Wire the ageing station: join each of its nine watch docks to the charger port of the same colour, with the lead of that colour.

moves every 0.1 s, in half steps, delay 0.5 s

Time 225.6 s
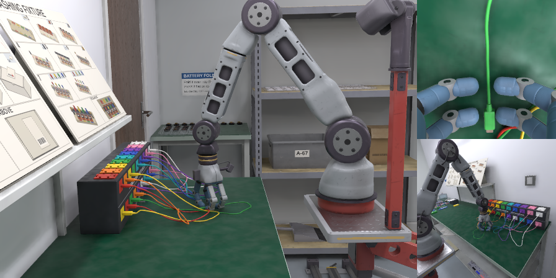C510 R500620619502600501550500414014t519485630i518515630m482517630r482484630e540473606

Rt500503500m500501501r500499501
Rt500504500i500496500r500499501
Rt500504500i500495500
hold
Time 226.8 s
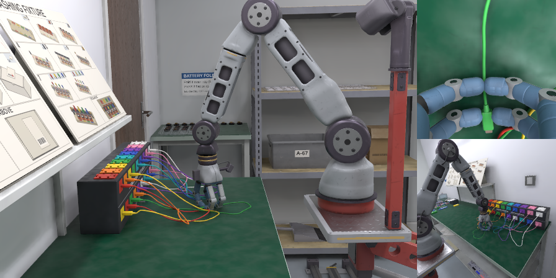C510 R500620619502600501550500414000t519491630i518505630m482512629r482488629e540474606

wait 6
R502486501
R500464500500502500500
R497438500500506500500r500526482
R492424501500512500500t500518487i500474478
R472416504499524502500
R445420506499532502500r500526481
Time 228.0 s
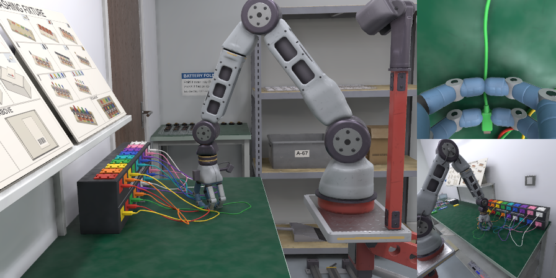C510 R500620619502600501550500413000t519492629i518505630m482512629r482488629e540474606

R419434511499536502500
R405448513499538502500
R399456514499538502500
R400458512499536502500
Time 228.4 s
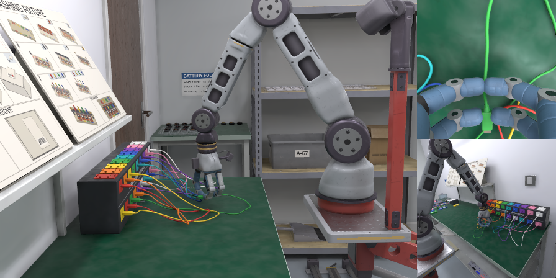C510 R499609620502600501546500411000t519492630i518505630m482512629r482488629e549468604

R409468511499532502500
R423482509500524500500
R441502508502512501500
R459518504
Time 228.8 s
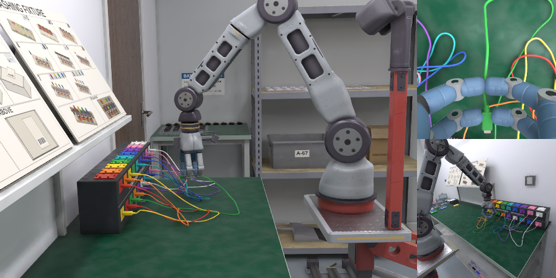C510 R484594622501600500522500402000t519492630i518505630m482512629r482488630e550467603

R479516501
hold
hold
hold
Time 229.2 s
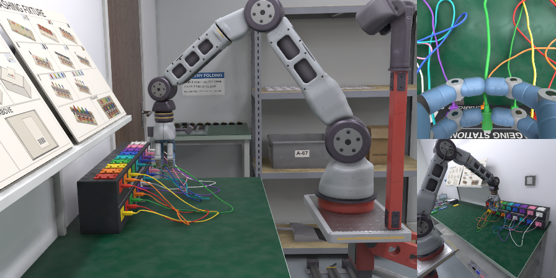C510 R464587625501600500498500400000t519492630i518505630m482512629r482488630e541473605

hold
hold
hold
hold
